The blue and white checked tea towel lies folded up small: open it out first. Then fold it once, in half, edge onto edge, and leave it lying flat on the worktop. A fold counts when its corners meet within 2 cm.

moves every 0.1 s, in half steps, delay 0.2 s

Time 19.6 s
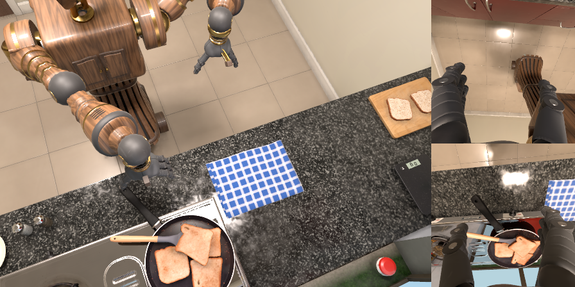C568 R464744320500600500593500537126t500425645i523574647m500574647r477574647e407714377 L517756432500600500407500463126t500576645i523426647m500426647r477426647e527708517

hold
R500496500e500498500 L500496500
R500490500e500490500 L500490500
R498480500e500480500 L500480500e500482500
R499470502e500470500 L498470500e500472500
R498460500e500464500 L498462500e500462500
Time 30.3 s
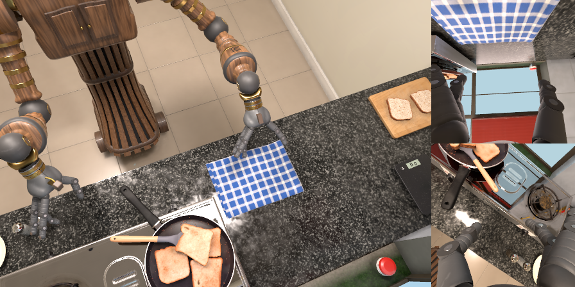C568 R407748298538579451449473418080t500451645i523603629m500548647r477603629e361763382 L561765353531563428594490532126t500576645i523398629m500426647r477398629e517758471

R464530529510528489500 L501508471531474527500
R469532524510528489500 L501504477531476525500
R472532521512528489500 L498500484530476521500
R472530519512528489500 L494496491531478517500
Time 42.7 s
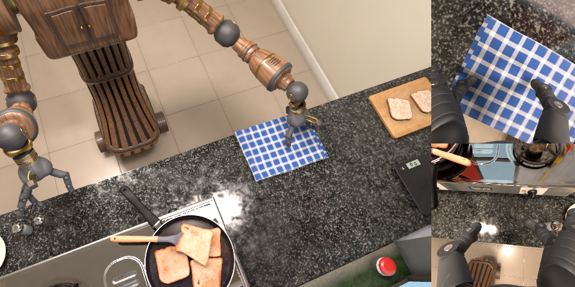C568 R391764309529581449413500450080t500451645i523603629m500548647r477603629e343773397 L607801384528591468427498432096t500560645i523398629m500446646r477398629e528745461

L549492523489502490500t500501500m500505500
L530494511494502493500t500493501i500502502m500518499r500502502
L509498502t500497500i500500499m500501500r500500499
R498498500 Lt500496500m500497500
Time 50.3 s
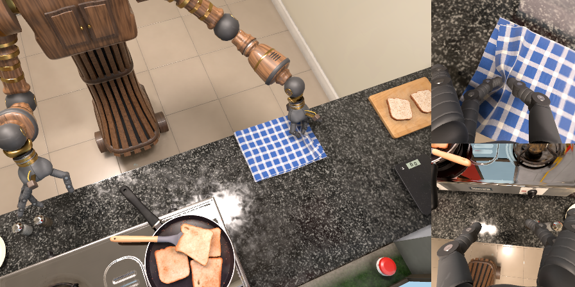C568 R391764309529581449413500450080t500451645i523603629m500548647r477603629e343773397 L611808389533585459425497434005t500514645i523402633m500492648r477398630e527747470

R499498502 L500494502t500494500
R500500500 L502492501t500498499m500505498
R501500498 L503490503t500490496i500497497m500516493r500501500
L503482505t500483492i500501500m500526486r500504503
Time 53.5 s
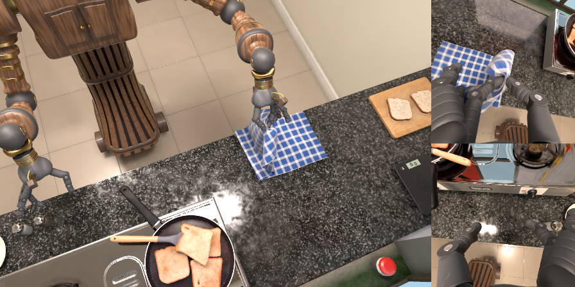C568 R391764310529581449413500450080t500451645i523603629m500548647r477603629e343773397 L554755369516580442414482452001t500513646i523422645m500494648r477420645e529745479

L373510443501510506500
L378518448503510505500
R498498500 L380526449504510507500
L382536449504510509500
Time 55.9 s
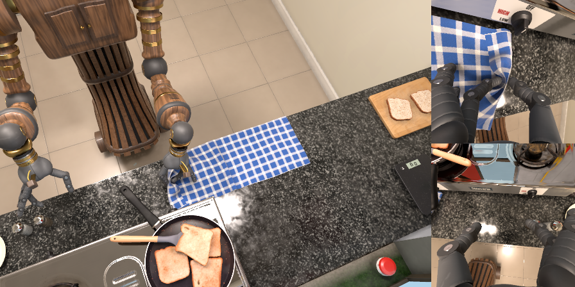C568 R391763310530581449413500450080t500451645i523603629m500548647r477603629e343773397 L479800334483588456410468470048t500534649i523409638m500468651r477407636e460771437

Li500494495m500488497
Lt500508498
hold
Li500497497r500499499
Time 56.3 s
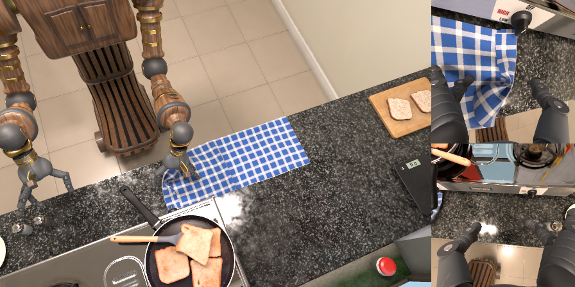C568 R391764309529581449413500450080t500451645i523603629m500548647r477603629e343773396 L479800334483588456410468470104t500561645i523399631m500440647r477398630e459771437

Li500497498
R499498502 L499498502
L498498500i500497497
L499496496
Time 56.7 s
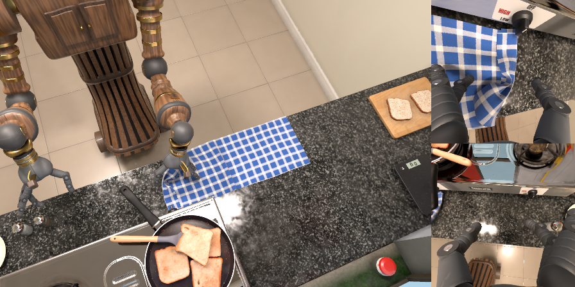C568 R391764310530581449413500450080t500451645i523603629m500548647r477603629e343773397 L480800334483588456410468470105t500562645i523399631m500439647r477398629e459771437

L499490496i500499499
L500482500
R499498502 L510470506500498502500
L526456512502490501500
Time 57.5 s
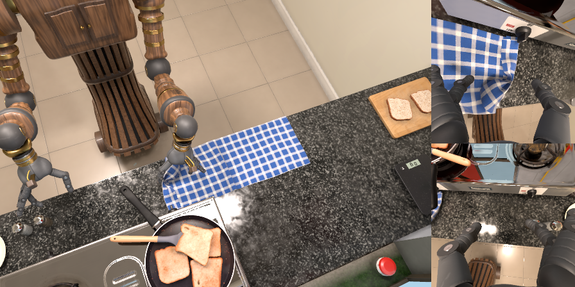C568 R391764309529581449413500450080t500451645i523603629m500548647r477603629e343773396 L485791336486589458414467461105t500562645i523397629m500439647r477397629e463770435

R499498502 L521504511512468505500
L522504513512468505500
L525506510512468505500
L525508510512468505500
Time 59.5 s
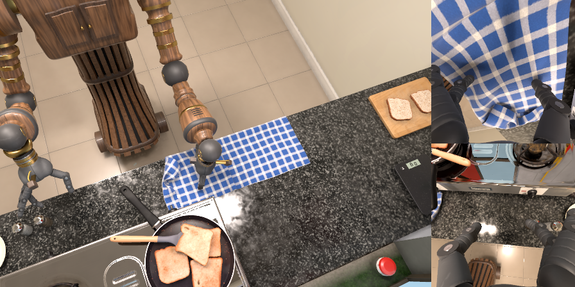C568 R391764309529581449413500450080t500451645i523603629m500548647r477603629e343773396 L504808344491600501494500400105t500562645i523397629m500439647r477397629e478760423

L440498476500500510500
L442500475501500512500
L440500476501500512500
L437498476500500510500
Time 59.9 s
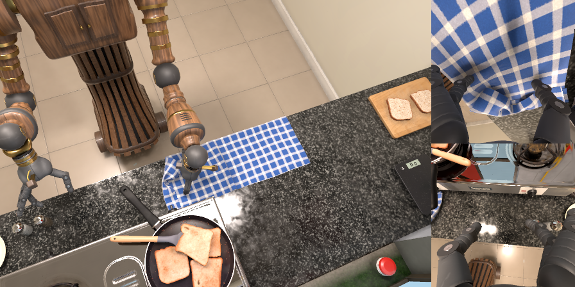C568 R391764309529581449413500450080t500451645i523603629m500548647r477603629e343773397 L492808339486599501494500400105t500562645i523397629m500439647r477397629e473758420

L438498476500500510500
R499498502 L439498478499500513500
L441498477499500513500
L442500475501500512500
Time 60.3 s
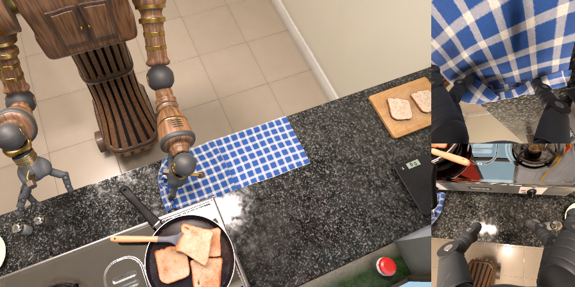C568 R390764310529581449413500451080t500451645i523603629m500548647r477603629e343773397 L478808334477597502494500400105t500562645i523397629m500439647r477397629e468755416

L442500475500500510500
L440500476500500510500
R499498502 L450490481499500511500
L471476491494500508500
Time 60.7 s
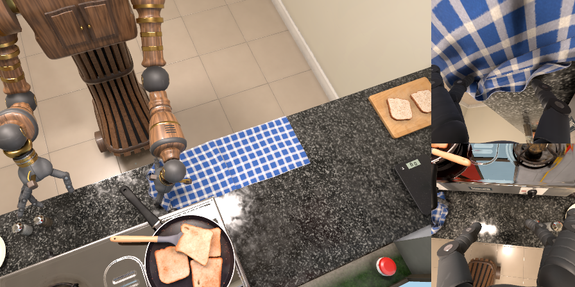C568 R391764309529581449413500450080t500451645i523603629m500548647r477603629e343773397 L465808328469595502494500400105t500562645i523397629m500439647r477397629e464752411

L505462503486500501500
L537456518480498493500
R500498502 L559456531478498485500
L573462538483498480500
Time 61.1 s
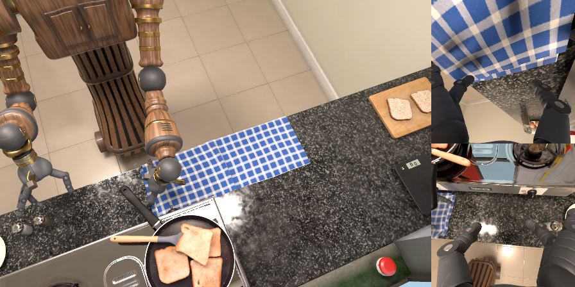C568 R391764309530581449413500450080t500451645i523603629m500548647r477603629e343773397 L463801327467594493495491401105t500562645i523397629m500439647r477397629e461755414

L579472536490496478500
R498500500 L550486521496498484500
R500502498
hold
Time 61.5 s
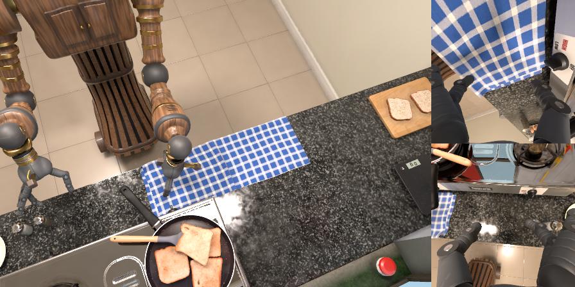C568 R391763310529581449413500450080t500451645i523603629m500548647r477603629e343773396 L478795334481597483495482402105t500562645i523397629m500439647r477397629e462761421

hold
L538504521503500495500
L580510542504500491500
R504498501 L598514548504500491500
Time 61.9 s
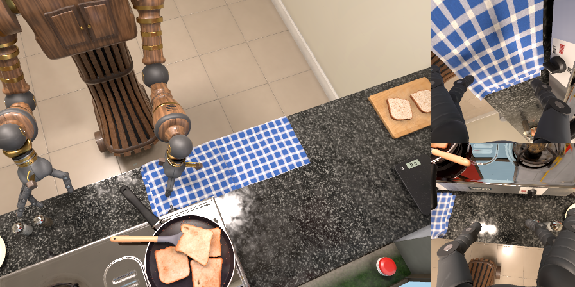C568 R390764309530581449413500450080t500451645i523603629m500548647r477603629e343773397 L481795335483597484494483402105t500562645i523397629m500439647r477397629e464762423

L596514546504500491500
L587520543508500490500
L575528537512500491500
R496500501 L556538525517500494500
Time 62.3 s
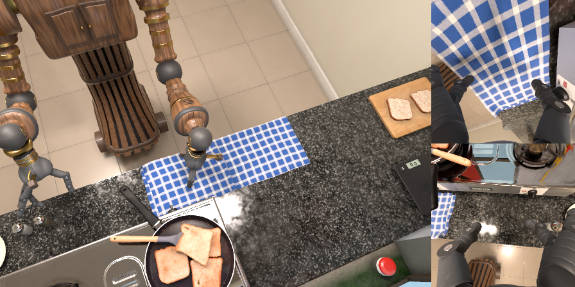C568 R391764309529581449413500450080t500451645i523603629m500548647r477603629e343773396 L502799345490599488493488401105t500562645i523397629m500439647r477397629e477764429

R499498502 L537544516520500497500
L516536506
L506524501504500499500
L500514500
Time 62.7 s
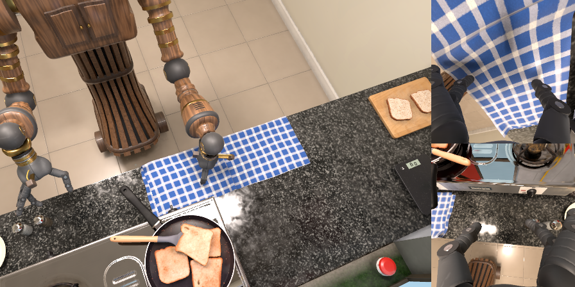C568 R390764310529581449413500450080t500451645i523603629m500548647r477603629e343773397 L511807349492600500492499400105t500562645i523397629m500439647r477397629e482762428

L496502499500500500500
L482502492501500506500
L467502483501500512500
L455502474501498514500
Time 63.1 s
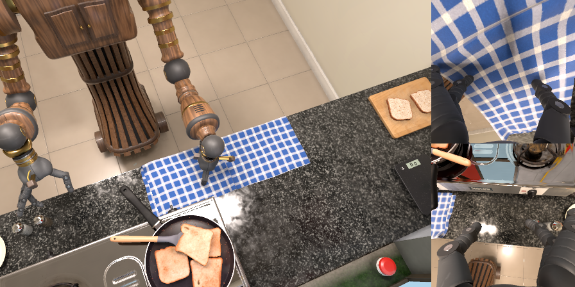C568 R391764309530581449413500450080t500451645i523603629m500548647r477603629e343773397 L510809349492600501492500400106t500562645i523397629m500439646r477397629e482762428

L443502471501498514500
L435502471501500514500m500501501
L428502466502500516500
R500500500 L425502463502500516500
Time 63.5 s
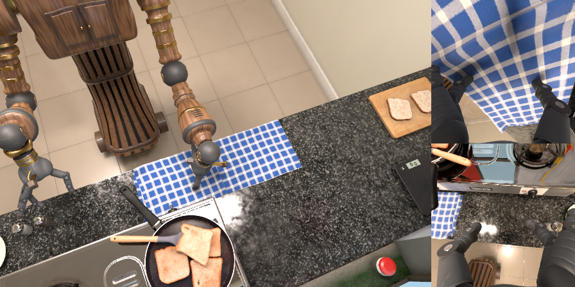C568 R391764309530581449413500450080t500451645i523603629m500548647r477603629e343773397 L500809344482598501494500400107t500563645i523397629m500438646r477397629e480759423

R500502498 L421502464499500515500m500502501
R500500498 L420502466499500515500
L420502468501500514500t500501500
L424502469501500514500t500498501m500505501r500501501
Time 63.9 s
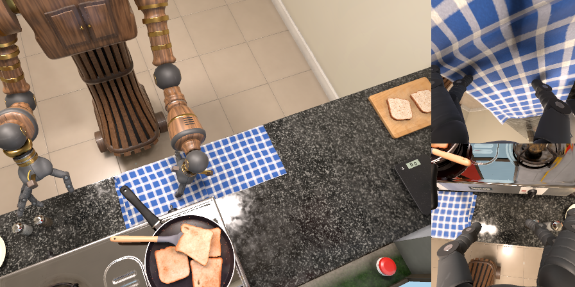C568 R391764309529581449413500450080t500451645i523603629m500548647r477603629e343773397 L482809335470595502494500400108t500563645i523397629m500437647r477397629e472755416

L427502473500500516500t500494501i500504504m500510501r500504504
R502500500 L436502475500500516500t500490501i500506505m500513501r500506505
L441502477501500514500i500506505r500506505
L448502480501500514500i500506505m500507501r500506505
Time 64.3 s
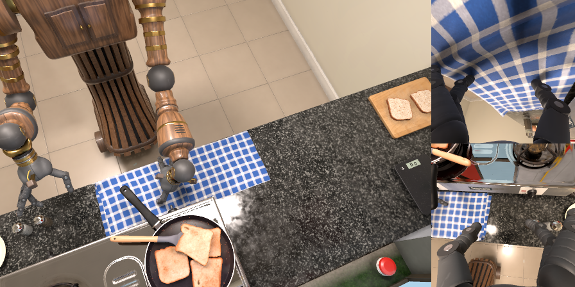C568 R391764310529581449413500450080t500451645i523603629m500548647r477603629e343773396 L468809330461592503493500400101t500561645i523399630m500441647r477399630e469751412

L455502484499500515500t500497500i500506505m500502500r500506505
L475500490i500507505m500499500r500507505
L493494496i500501501m500499499r500501501
L504482501i500498498r500497497
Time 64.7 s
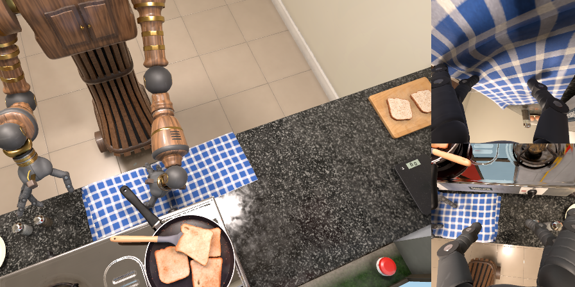C568 R391764309529581449413500450080t500451645i523603629m500548647r477603629e343773397 L457809326452588503493500400088t500554646i523406637m500448648r477407637e467746407

L509474504t500506499i500490491m500494499r500489491
L509480504t500509499m500491499
Li500490492r500490492
Li500492493
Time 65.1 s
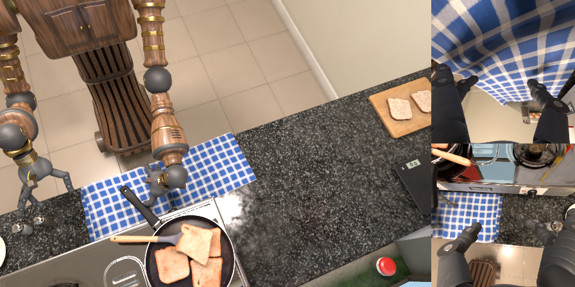C568 R391764309529581449413500450080t500451645i523603629m500548647r477603629e343773397 L458805326452588503493500400092t500556646i523405635m500446647r477405635e467747407

Li500496496m500498500r500496496
Li500499499r500499499
hold
R504500499 L505496503t500494500m500505500
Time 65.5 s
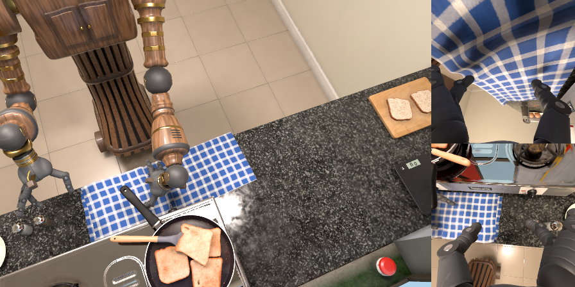C568 R390764309529581449413500450080t500451645i523603629m500548647r477603629e343773397 L458805326452588503493500400105t500562645i523398629m500439646r477397629e467747408

R518510489502500501500 L529484509491500498500t500488500m500512500
R533516484504500501500 L550470519482500494500t500488500m500512500
R541518482504500501500 L560466526479502491500t500498501m500504501r500501501
R545522481504502501500 L566472527480510484500t500505500m500501500r500501500
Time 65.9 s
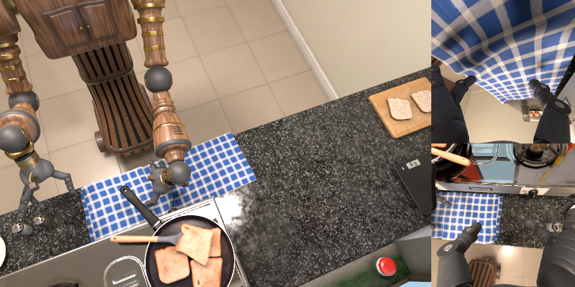C568 R394766307529582450413501450080t500451645i523603629m500548647r477603629e349773396 L463801327454589497493493400088t500554645i523397629m500448646r477397629e467752412

R549524480504502501500 L568480526483518480500t500499500m500503500r500500499
R548526478507502502500 L562488518485524479500t500498500r500499499
R547530472507502502500 L558494508487526479500t500494500m500503500
R544536471505502503500 L557500505488526476500m500505500
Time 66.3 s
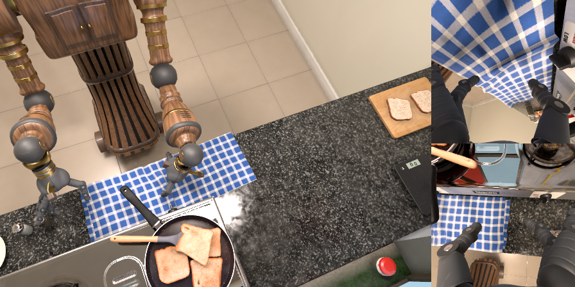C568 R404770304528584453413502451080t500451645i523603629m500548647r477603629e359772396 L477797333464593489483482403087t500555645i523397629m500450647r477398629e470757419

R539540474504500501500 L557498507488524476500t500490500i500504503m500515499r500504503
R528544481502500500500 L557496513488524478500t500498500i500500499m500499500r500501501
R516552488 L558494517486524477500i500499499m500496500
R510558491500500500500 L560494516486524477500
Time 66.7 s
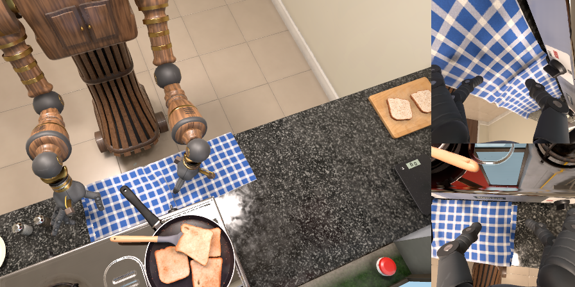C568 R413779297526586457413503452080t500451645i523603629m500548647r477603629e369768393 L490797334478596486461478411072t500549645i523399631m500459646r477399630e473759421

R510560489 L562498516488524478500
R507560488 L563500511488524478500
R506548490 L563498511486524477500
R503524497 L561496514486524477500
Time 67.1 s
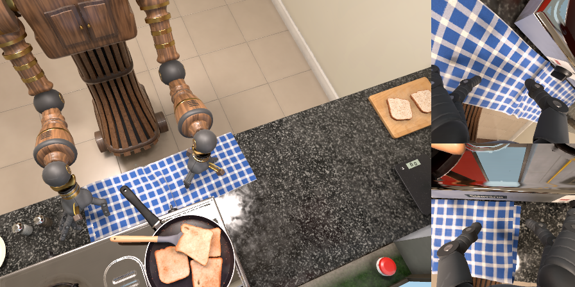C568 R415792295526586457413503452080t500451645i523603629m500548647r477603629e369769395 L504796337491597479441478422079t500550645i523397629m500453647r477398629e477762426

L559496514486524477500
R497498503 L557498515487524479500
R498498500 L559498512487524479500
L561498512486524477500
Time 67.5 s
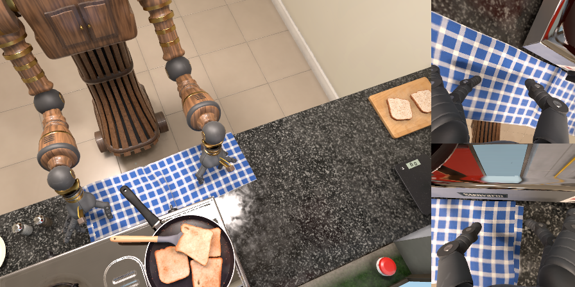C568 R416797294526586457413503452080t500451645i523603629m500548647r477603629e369769395 L517795340503595470424482437080t500550645i523397629m500452647r477398629e483764432

L561498514486524477500
L563500515487524479500
L570502516489520480500
L582510515492514485500
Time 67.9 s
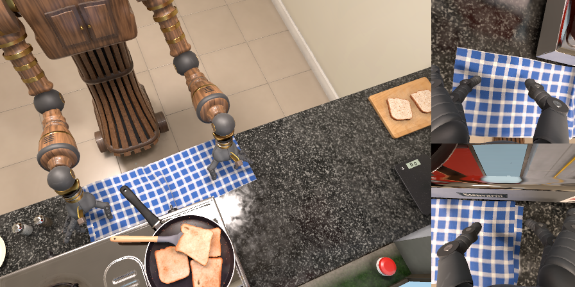C568 R416797294526586457412503452080t500451645i523603629m500548647r477603629e369769395 L533795342513589457410492457080t500550645i523397629m500452647r477398629e492767443

L583514512494508493500
L551508508
hold
hold
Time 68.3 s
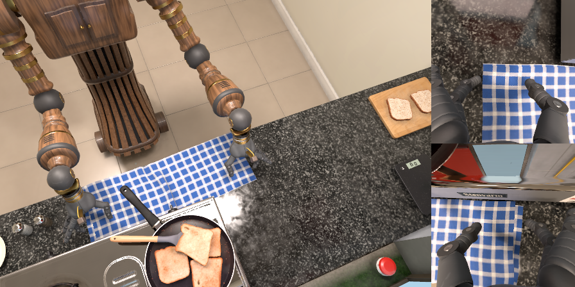C568 R416797294526586457412502452080t500451645i523603629m500548647r477603629e369769395 L548797345516587453407497463080t500550645i523397629m500452647r477398629e500764447

hold
L498500500
L500502500
L500504500
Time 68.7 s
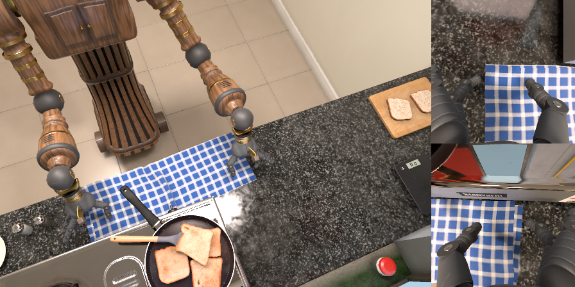C568 R415797294526586457412503452080t500451645i523603629m500548647r477603629e369769395 L548797345516586452407497463080t500550645i523397629m500452647r477398629e501764448

hold
hold
L468504504
L440516508499500502500
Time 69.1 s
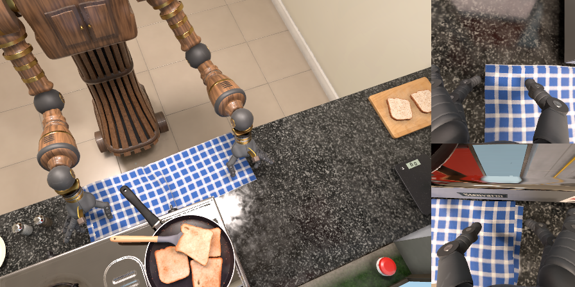C568 R416797294526586457412502452080t500451645i523603629m500548647r477603629e369769395 L548798345516587452407497463080t500550645i523397629m500452647r477398629e501764448

L445538509499500504500
L463552507
L481546505
L496530501
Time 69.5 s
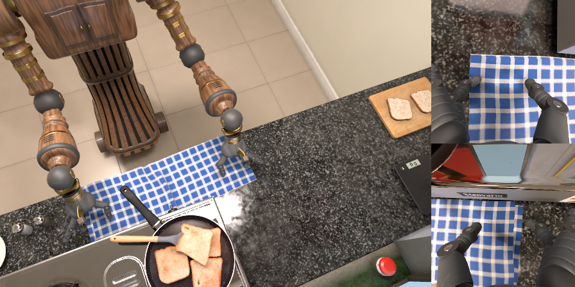C568 R415797294526586457412503452080t500451645i523603629m500548647r477603629e369769395 L538803346514587452407495463080t500550645i523397629m500452647r477398629e495768451

L503514495
L504506493
L505506488
L508506484
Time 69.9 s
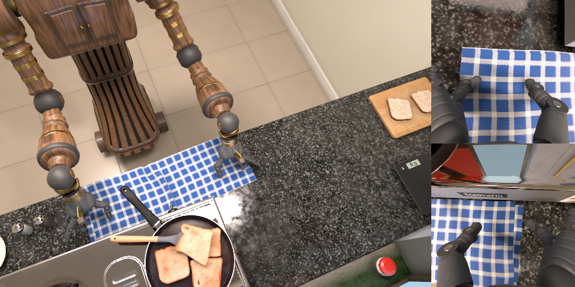C568 R415797294526586457412503452080t500451645i523603629m500548647r477603629e369769395 L537808346515586452407495463080t500550645i523397629m500453646r477398629e492770451

L508506484
L505504488m500499501
L502498493
L505486497
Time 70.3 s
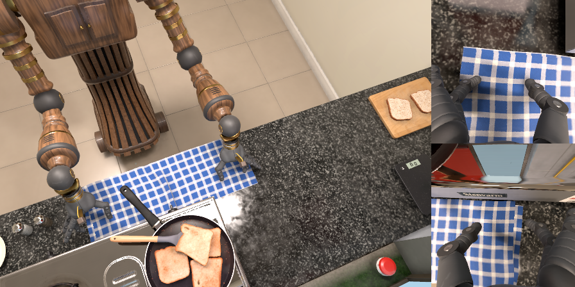C568 R415797294526586457412503452080t500451645i523603629m500548647r477603629e369769395 L539808343515586452407496463080t500550645i523397629m500452646r477398629e493768448

L518466500
L532452503
L542454510500500498500m500501500
L547464515501500496500
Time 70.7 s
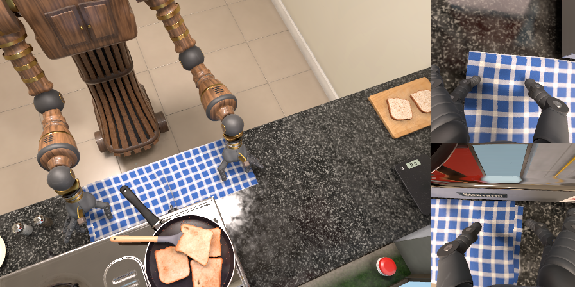C568 R416797294526586457412503452080t500451645i523603629m500548647r477603629e369769395 L541803343514587452407495463081t500550645i523397629m500451647r477398629e495767447

L531480509
hold
hold
hold
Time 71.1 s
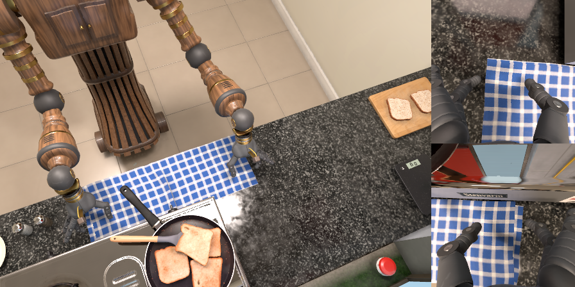C568 R416797294526586457412502452080t500451645i523603629m500548647r477603629e369769395 L549798344516587452407497463080t500550645i523397629m500452647r477398629e501764447

hold
hold
L500500502
R500500500 L501498504
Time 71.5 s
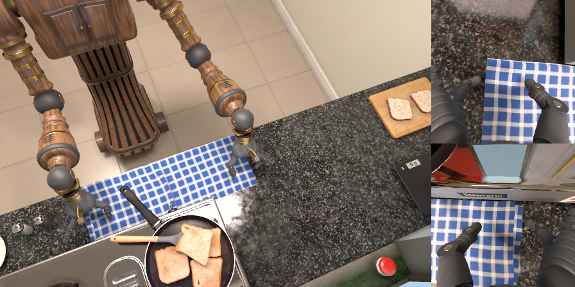C568 R416797294526586457412503452080t500451645i523603629m500548647r477603629e369769395 L549797344516586452407497463080t500550645i523397629m500452647r477398629e501764447

hold
hold
L498500500
hold
R497514488 L507514488
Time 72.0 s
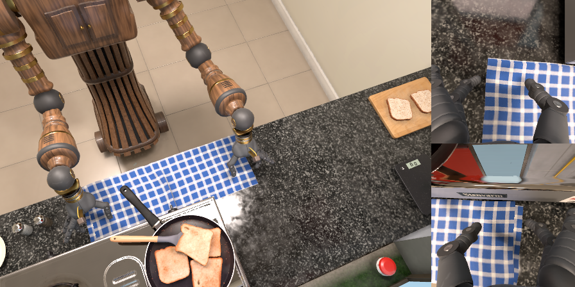C568 R416797294526586457412502452080t500451645i523603629m500548647r477603629e369769395 L549797345516586452407497463080t500550645i523397629m500452647r477398629e501764448

R493538465 L521538466
R492548461 L520548462
R497542478 L509542479
R499528496 L501528496
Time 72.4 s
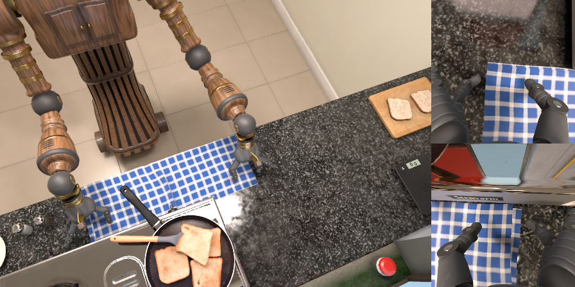C568 R415804288526586457412503452080t500451645i523603629m500548647r477603629e367768391 L552804340516587452407497463080t500550645i523397629m500452647r477398629e501761442

R501514504 L501514504
R499506504 L501506504
R500504500 L499506502
R500506498
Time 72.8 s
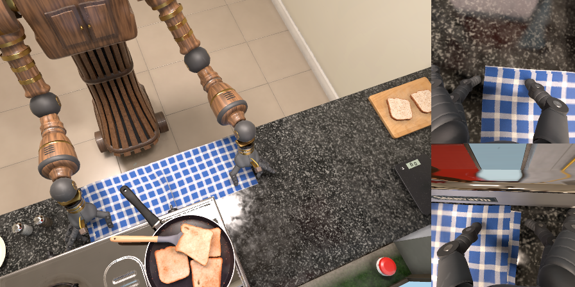C568 R415808288526586457412502452080t500451645i523603629m500548647r477603629e367768392 L552808339516586452407497463080t500550645i523397629m500452647r477398629e500761441

hold
L500506500
hold
hold
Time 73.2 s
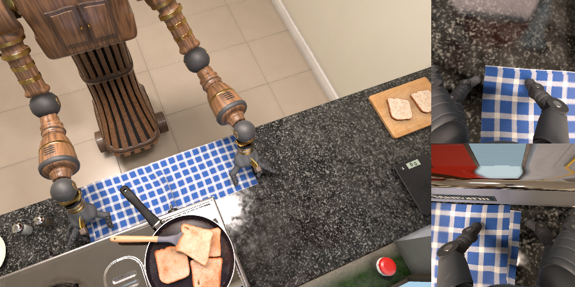C568 R414809288526586457412503452080t500451645i523603629m500548647r477603629e367768392 L552808339517586452407498463080t500550645i523397629m500452647r477398629e500762441

hold
R500502500
L500506500500500502500
R502502500
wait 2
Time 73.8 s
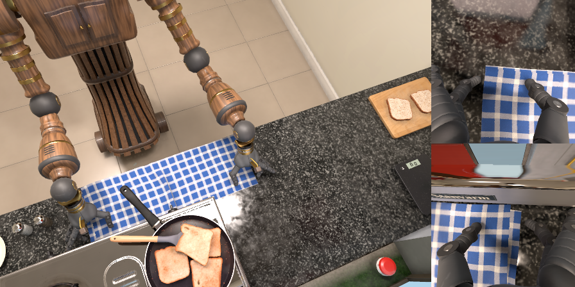C568 R414809288526586457412502452080t500451645i523603629m500548647r477603629e367768392 L552808339517586453407498463080t500550645i523397629m500452646r477398629e500761441

R500502500
R500504500
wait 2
R500498500 L498500500
R502494500m500499500 L498494500
R507494502 L496494499
R512496505m500499500 L493496496
